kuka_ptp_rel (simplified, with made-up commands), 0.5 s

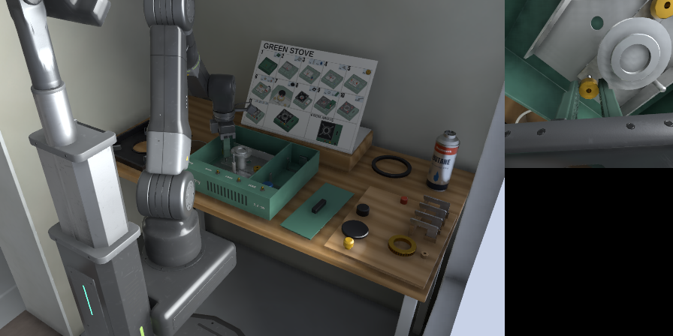R joints -24 31 103 1 46 68, 454 105 60, 0 1 -100, -70 -72 -1, 24. Torso joints 374. Base. Camera -581 -654 829, 71 45 -55, 53 -85 -1

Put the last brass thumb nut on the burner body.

PTP_REL {A1 -0.06, A2 1.37, A3 0.58, A4 0.02, A5 -1.96, A6 0.03}
GRIP(14.6)
